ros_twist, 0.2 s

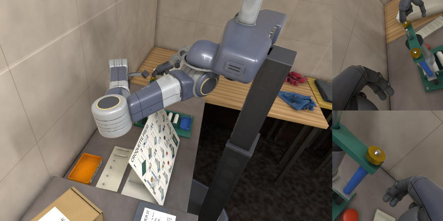R 467 -243 981, 0 1 -100, 91 42 0, 56, tips 15 12 125, 24 82 125, 7 82 125, -10 41 66, -22 39 59. L 437 141 1105, 0 -1 -100, -58 82 -1, 38, tips 15 -20 124, 24 -73 126, 6 -74 125, -10 -40 66, -21 -39 60. Base. Camera -120 824 1744, 34 -70 -63, -85 -51 10

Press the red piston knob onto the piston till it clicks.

right_twist: {linear: {x: 0.033, y: 0.081, z: -0.213}, angular: {x: -0.01, y: -0.02, z: -0.24}}
right_gripper: {position: 0.056}
right_thumb: {thumb_x: 0.000, thumb_y: 0.000, thumb_z: 0.000}
right_index: {index_x: 0.000, index_y: 0.000, index_z: 0.000}
right_middle: {middle_x: 0.000, middle_y: 0.000, middle_z: 0.000}
right_ring: {ring_x: 0.000, ring_y: 0.000, ring_z: 0.000}
right_little: {little_x: 0.000, little_y: 0.000, little_z: 0.000}
left_twist: {linear: {x: -0.038, y: 0.219, z: -0.047}, angular: {x: 0.03, y: 0.02, z: 0.47}}
left_gripper: {position: 0.039}
left_thumb: {thumb_x: 0.000, thumb_y: 0.000, thumb_z: 0.000}
left_index: {index_x: 0.000, index_y: 0.000, index_z: 0.000}
left_middle: {middle_x: 0.000, middle_y: 0.000, middle_z: 0.000}
left_ring: {ring_x: 0.000, ring_y: 0.000, ring_z: 0.000}
left_little: {little_x: 0.000, little_y: 0.000, little_z: 0.000}
cmd_vel: {linear: {x: 0.000, y: 0.000}, angular: {z: 0.00}}
